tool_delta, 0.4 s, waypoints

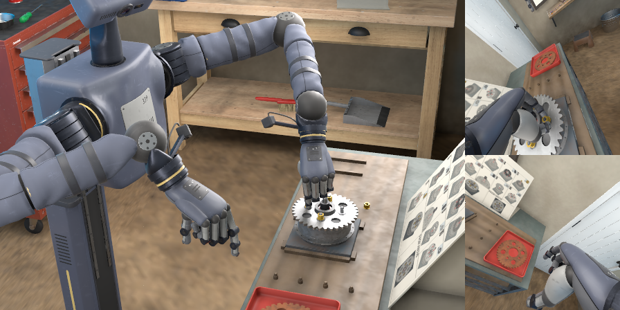R -66 724 1003, 0 100 0, 91 0 -42, 56, tips 15 -1 125, 15 95 126, 6 44 74, -10 40 65, -22 39 59. L 145 860 1346, 0 100 0, -1 0 100, 2, tips 15 -33 124, 16 -58 126, 7 -43 74, -9 -40 66, -21 -39 60. Base. Camera 1826, -2 48 88, 100 4 0

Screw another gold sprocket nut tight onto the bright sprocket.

R500500500500500500501i500500500m500500499r500500500l501500500 L500500500500500552498t504466484i507532482m500500495r500500495l501500497 B500500500
